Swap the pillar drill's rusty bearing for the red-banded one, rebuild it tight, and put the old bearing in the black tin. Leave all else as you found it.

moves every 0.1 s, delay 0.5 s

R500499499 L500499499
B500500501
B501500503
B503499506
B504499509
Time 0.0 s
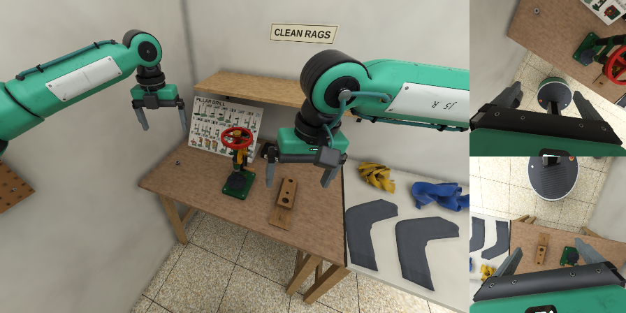C541 R533578315500600499400500502110e625534303 L445577372500600500600500498110e377546314 E501541

B505498512
B506498514
B507498516
B507498516
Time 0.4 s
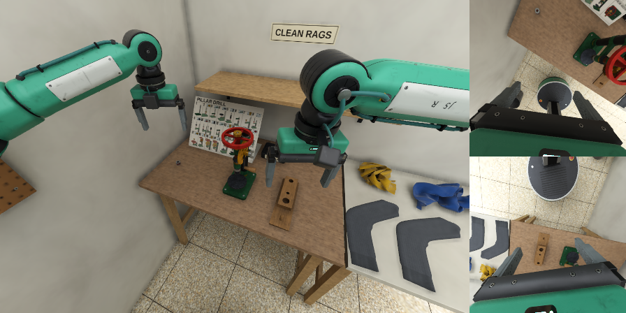C541 R533578315500600499400500502110e625534303 L445577372500600500600500498110e378546314 E501541

B507498516
B507498515
B506499514
B505499512
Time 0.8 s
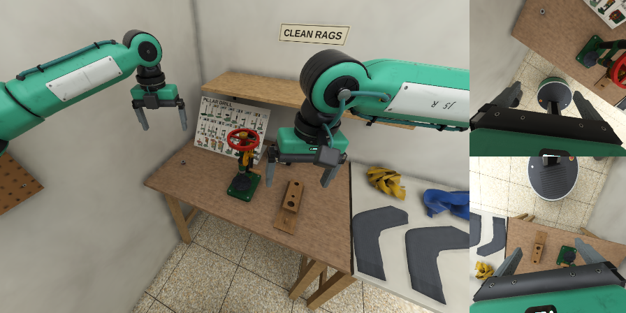C541 R533578315500600499400500502110e624534303 L445577372500600500600500498110e378546314 E501541

L500499498 B504499509
B503499506
B501499503
hold
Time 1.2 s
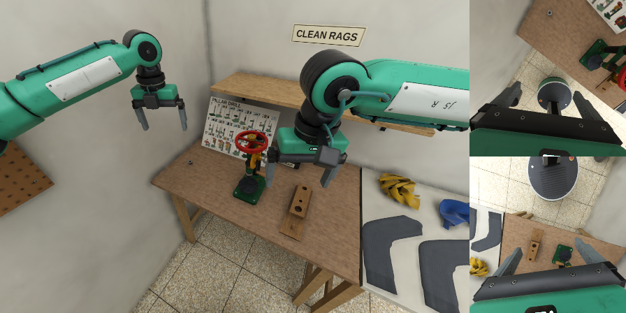C541 R533578315500600499400500502110e625534302 L445577372500600500600500498110e378546314 E501541

hold
hold
hold
hold
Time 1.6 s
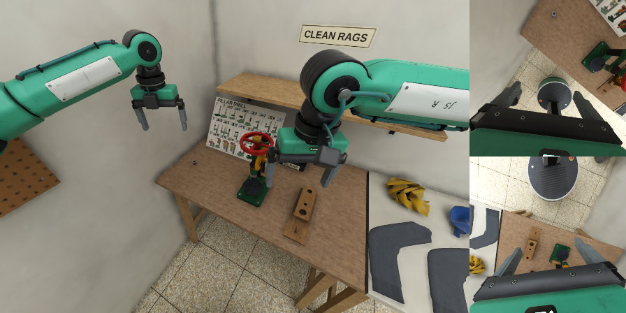C541 R533578315500600499400500502110e625534303 L445577372500600500600500498110e378546314 E501541

hold
hold
hold
hold
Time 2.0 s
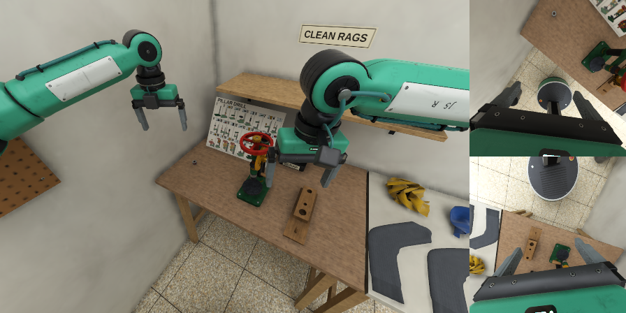C541 R533578315500600499400500502110e624534303 L445577372500600500600500498110e377546314 E501541

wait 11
E510499
E536498
E569495
E598493
E612492
E606493
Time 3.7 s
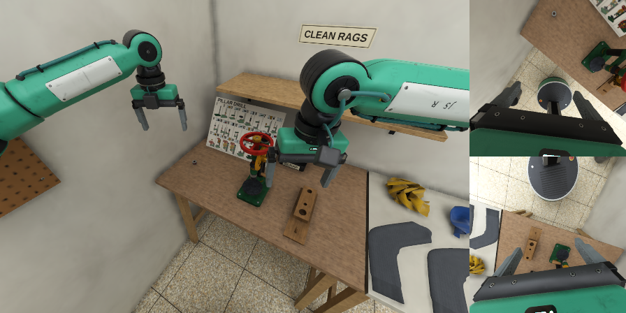C541 R533578315500600499400500502110e624534303 L445577372500600500600500498110e377546314 E501541

E581495
hold
hold
hold
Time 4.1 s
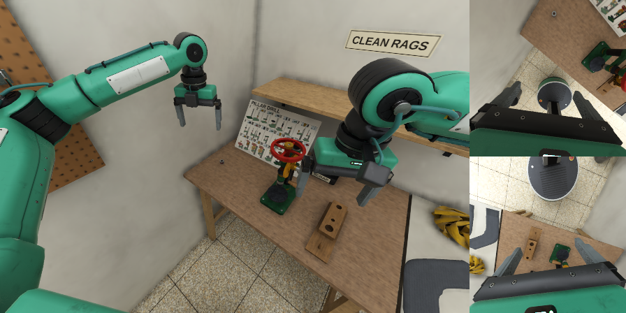C540 R552579304500600499403500526110e638535271 L481577380500600500597500474110e401547340 E514540

hold
hold
hold
hold
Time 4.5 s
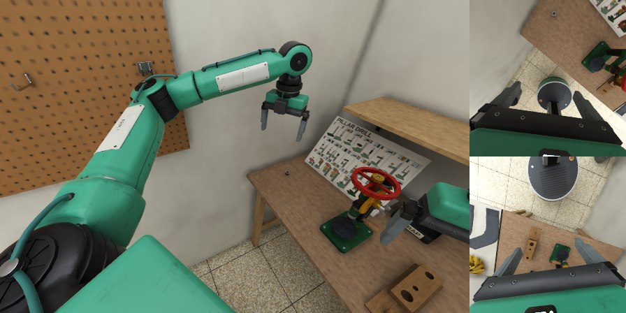C538 R577579278500600499420500560110e644535215 L539578376500600500580500440110e450547368 E536538

E495500
E475502
E443505
E410508
E387511
E379511
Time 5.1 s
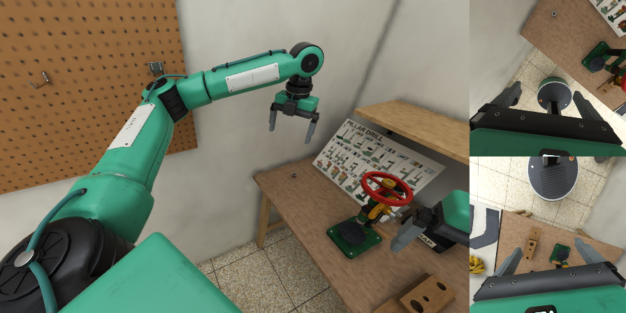C538 R578579276500600499422500562110e644535212 L543578374500600500578500438110e453547369 E538538

E390510
E418508
hold
hold
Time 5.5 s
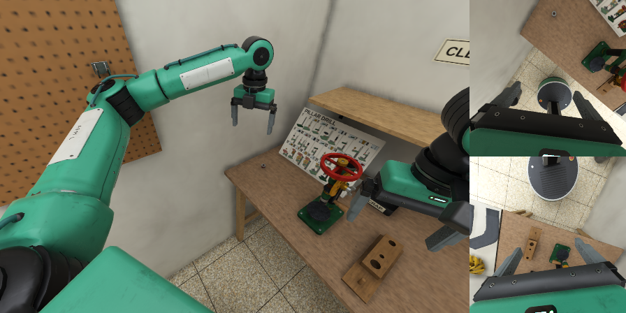C540 R563579295500600499408500540110e643535249 L504577381500600500592500460110e419547353 E523539

hold
hold
hold
hold
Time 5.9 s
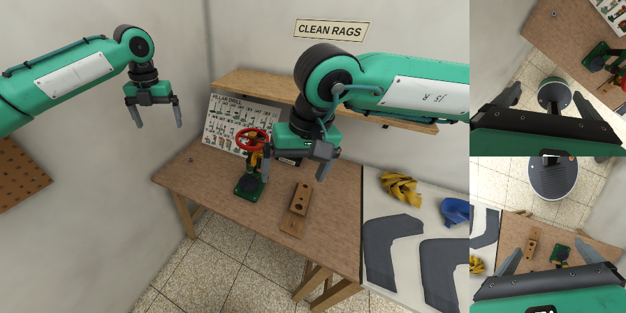C542 R528578317500600499400500497110e620534310 L438576369500600500600500503110e373546307 E498542

hold
R498500505500508500500 L506506500501502498500
R496501513501518499500 L514514502502505496500
R493502521501531499500 L524525505503510492500
R491502527500542500500e490493504 L532533507504515489500
R491502527500547501500e490492503 L536536508507519486500
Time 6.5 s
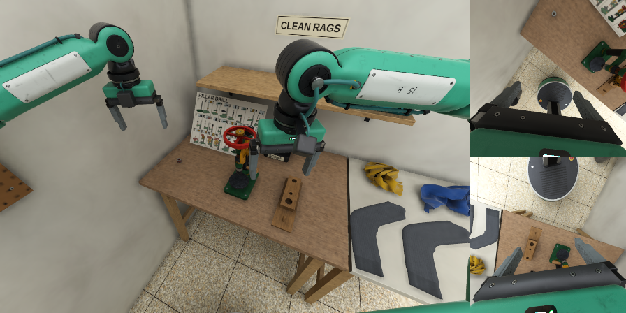C542 R524578318500600499400500493110e617534315 L432576366500600500600500508110e370546302 E495542

R492502524501548500500e490493504 L536534507509520484494
R492502521501549500500e490493504 L529527505509518486500
R493501519501549500495e491493503 L521519504509515488475
R494501517501549500500e491492502 L519516503509514489500
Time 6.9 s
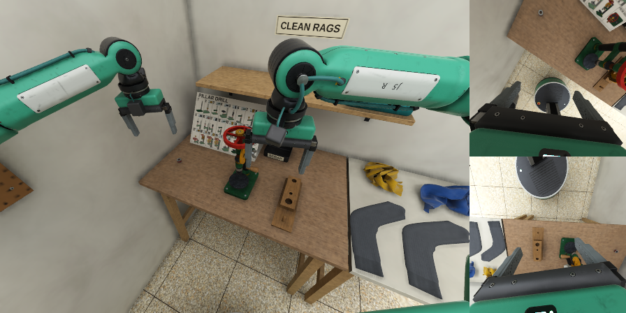C542 R522579325501600500404501528110e614533317 L439585368509600503600491496110e370550303 E495542

R494501516501549501478e491493502 L520517503510514489475
R495501516501549501500e491493502 L521517504512515488500
R495501515500549500480e490492502 L520517504513515488489
R495501514500549500500e491491501 L518515503512513490500
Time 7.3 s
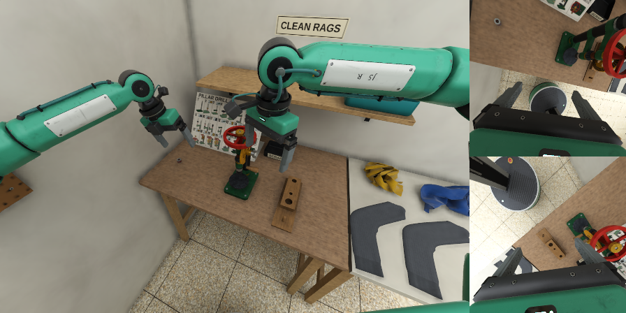C542 R519580336501600499448501585110e610529318 L453599371531595509591474467094e371562304 E495542

R495501514501549500480 L517514503512511490500
R496501513501549500500 L523518505516514488500
R496500513501549500496 L531527506522518485500
R495500514500549500500e488491501 L536532507525518484500
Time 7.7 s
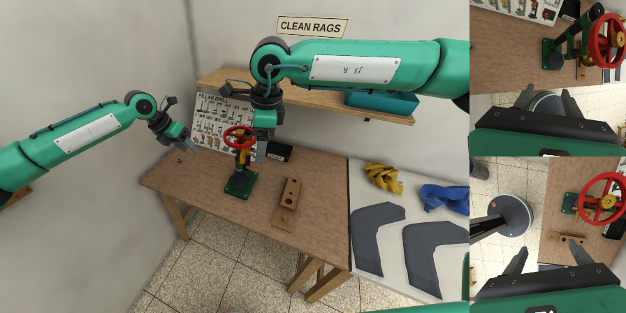C542 R517581343500600500511500599085e607525319 L461605373547587513577467446058e370572302 E495542

R495501514500549500500e487490501 L536534508525515485500e520547495
R495501514500549500500e487491501 L536534508522511488500
R496501515501549500500e486492502 L534533507518508491500
R495501515501549500500e486493502 L526526505513505494500
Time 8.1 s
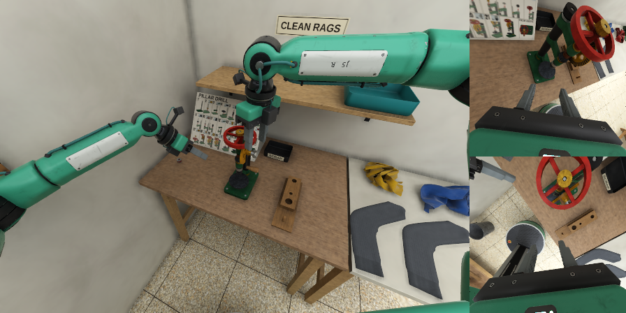C542 R514581351500600500581500558041e602521319 L471615376567572519555470422050e370583300 E495542

R495501516500549500500e484492502 L517517503508503496500
R494501517500550500500 L508508501504501498500
R493501518500550500500
R492502520501549500500
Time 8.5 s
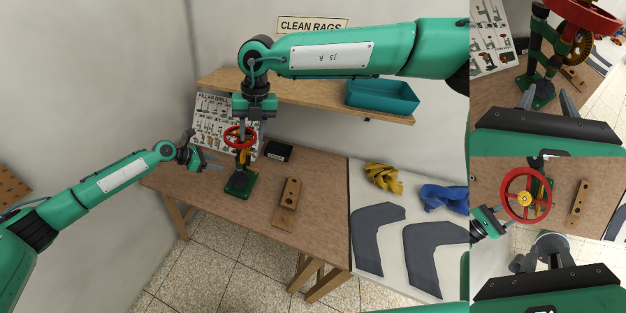C542 R512582357500600499599500488041e597517319 L487630379584549523532491405050e378603297 E495542

R492502523501549500500 L500498499500500500500
R492502526500548500500
R491502528500545500500
R492502523500535500500
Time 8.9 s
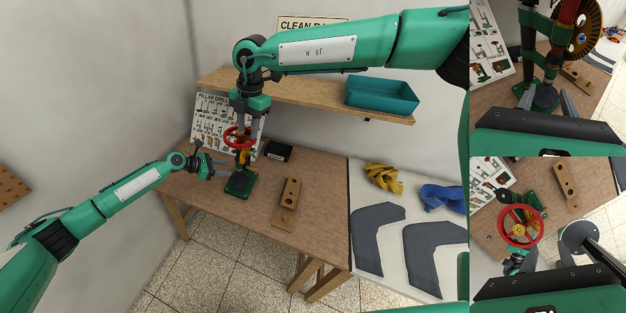C542 R510583365500600499564499423041e591513320 L493637381587542525527500404050e385613296 E495542

R494501515501523500500
R498500507501512500500
hold
hold
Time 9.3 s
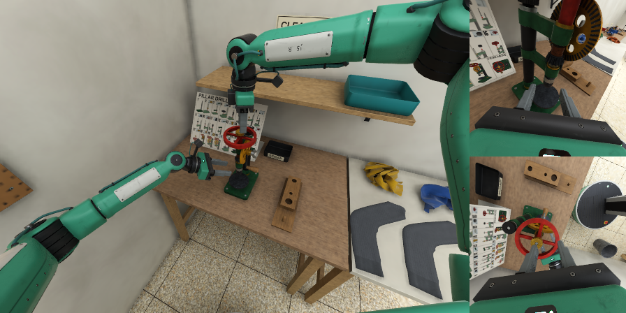C542 R506584377500600499496499400041e582511321 L493636381587542525527500404050e385613296 E495542

hold
hold
hold
hold
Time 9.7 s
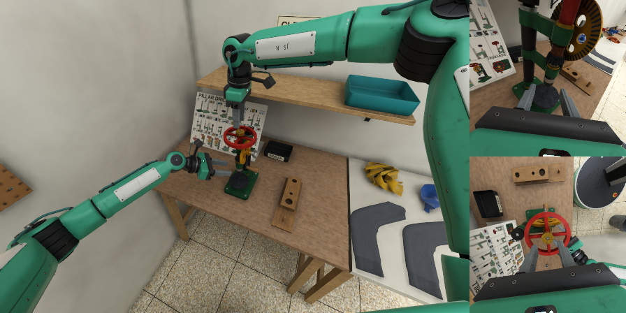C542 R504585383501600500466500406041e575512323 L493636381587542525527500404050e386613296 E495542

hold
L501499498
R502498498 L501498498
L501498498
R501499498
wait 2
R502505498 L507500500
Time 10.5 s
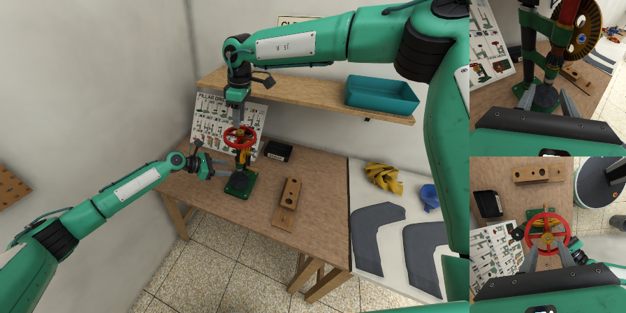C542 R504585383500600500467500406041e575512323 L493636381587542525527500404050e385613296 E495542

R503511497 L514502502
R504516497 L519504503
R504517498 L520505504
R502516499 L519507504
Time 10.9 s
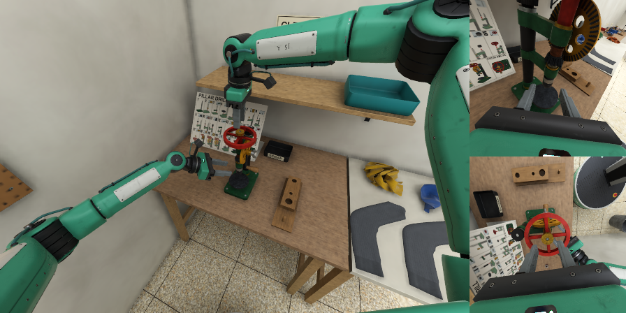C542 R504585382500600500467500406041e575511323 L494636380587542525527500404050e385613296 E495542

R501512499 L517507503
R500506498 L515506502
R500501498 L512504502
L507502501
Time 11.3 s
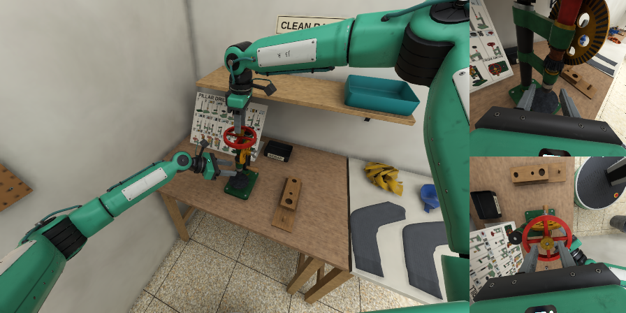C542 R505591382500600500467500406041e576513324 L500638382587542525527500404050e389614298 E495542

hold
hold
R500499499500500500460 L500499498500500500460
L500499499500500500460
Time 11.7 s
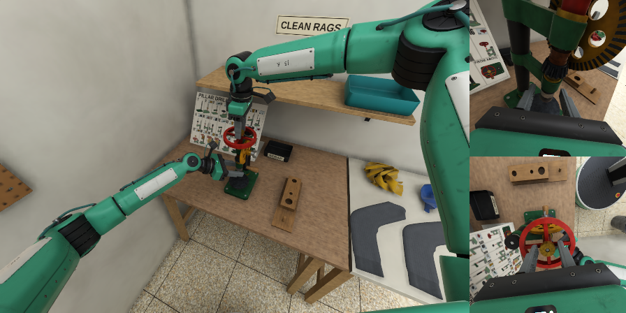C542 R506595382500600500467500406041e576515325 L507641384587542524527500404050e396616301 E495542

L500499499500500500460
L501499498500500500472
hold
hold
R500499498500477501500e500506503
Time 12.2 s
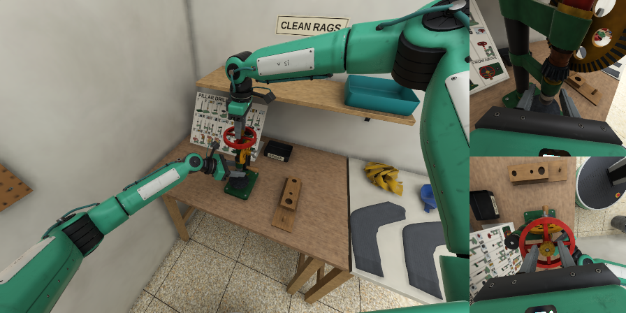C542 R506595382500600500467500406031e576515325 L508641384587542525527500404044e397616301 E495542

R500499498500454501500
R500499498500445500500
R500499498500444500500
R500499498500444500500
R500499498500445501500
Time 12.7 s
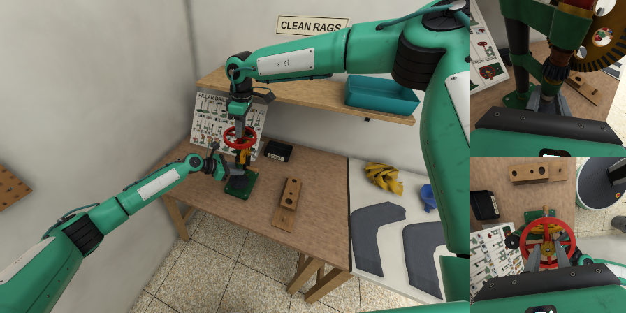C543 R506595382500600500467500406029e576515325 L508642384587542525527500404028e397617301 E495542

R500499498500445501500
R501499497500444501500e503511504
R500499497500444501500
R500499497500444500500
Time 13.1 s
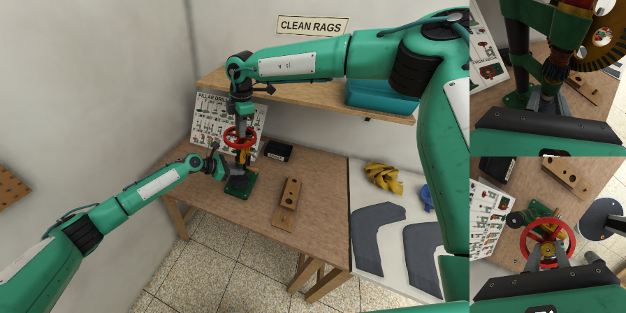C543 R506595382500600500540500408029e579520326 L508641384587542525528500404028e397616301 E495542

R501499497500444501500
R501499498500444501500
R501499498500445501500
R501499498500445501500
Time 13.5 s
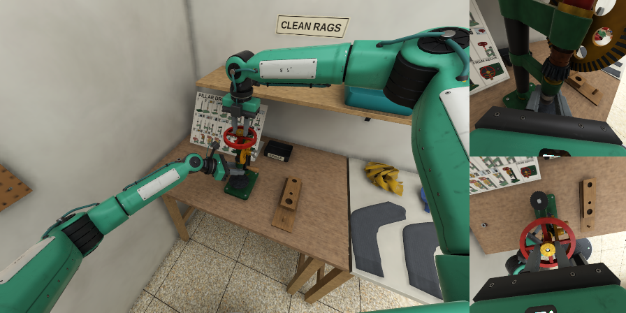C543 R506595382500600500595500468029e581525328 L508642384587542525527501404028e397616301 E495542

R501499498500444500500e500510503
R501499498499444500500
R501499498499444500500
R502499498499445500500
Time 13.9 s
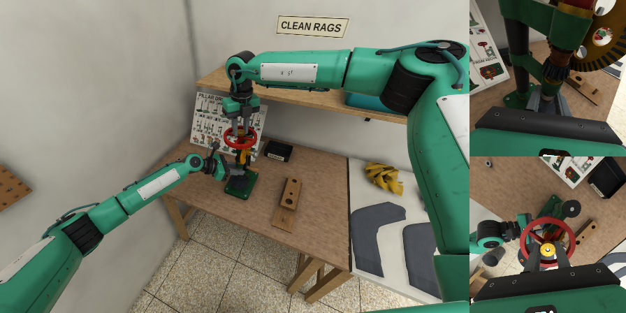C543 R506595382501600500587499549029e583529329 L508642384587543525527501404028e397616301 E495542

R502499498499445500500e500508502
R502499498499444500500
R501499498499444500500
R501499499499445500500
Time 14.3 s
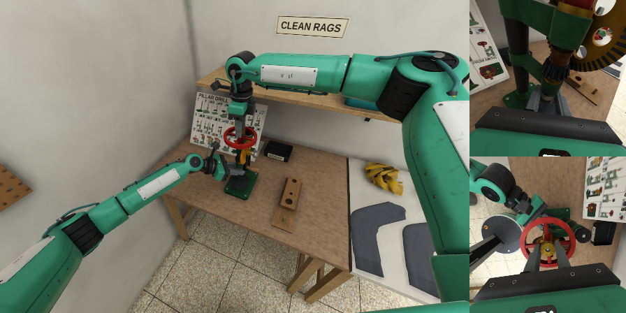C543 R505595382501600501523499597029e584533330 L508642384587543525527500404028e397616301 E495542

R502499499500446500500
R501499499500445500500e499505501
R501499499500445500500
R501499499500449500510
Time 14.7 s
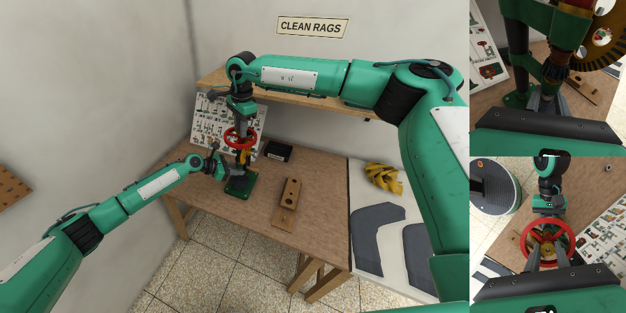C542 R505595382500600501443500582029e585537331 L508642384587543525527500404028e398616301 E495542

R501499499500468500509
R500499499500489500500
hold
R500499498500504500500
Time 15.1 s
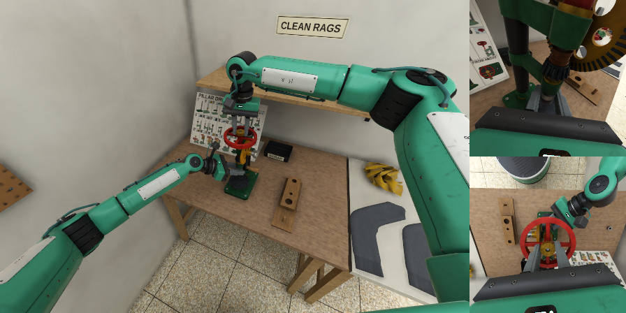C542 R506595382500600500401500513029e585540332 L508642384587543525527500404028e398616301 E495542

R500499498500523501500
R500499499500544501500
R500499499500553500500e497494499
R500499499500554500500
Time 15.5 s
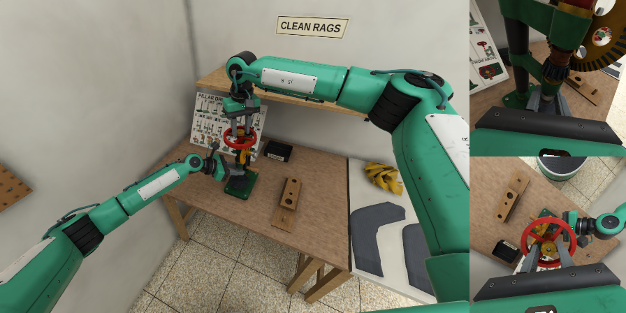C542 R506595382500600500407500464038e585541332 L508642384587542525527500404028e397617301 E495542

R500498499500555500500
R501499499500555500500
R501499499500555500500e497493499
R500499498500556500500
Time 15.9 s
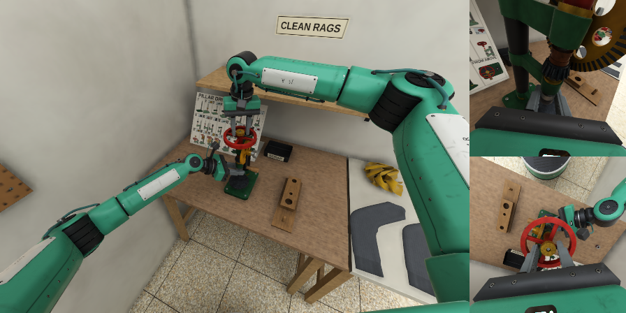C542 R506595382500600500400500498038e585541332 L508642384587542525527500404028e398617301 E495542

R500499498500555500500
R500499499500555500500
R500499499500555500500
R500499498500555500500e495492499
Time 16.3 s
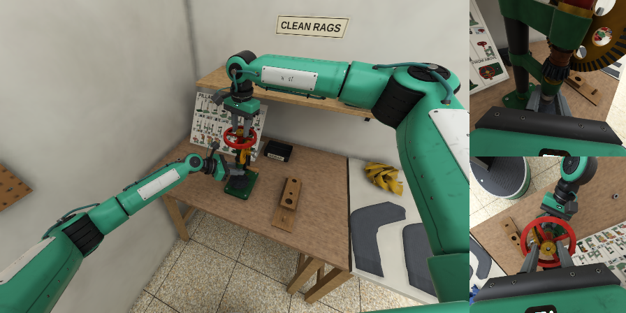C542 R506595382500600500431500572038e585538331 L508642384587542525527500404028e398617301 E495542

R500499498500555500500
R500498499500555500500
R500499499500555500500
R500499499500551500500
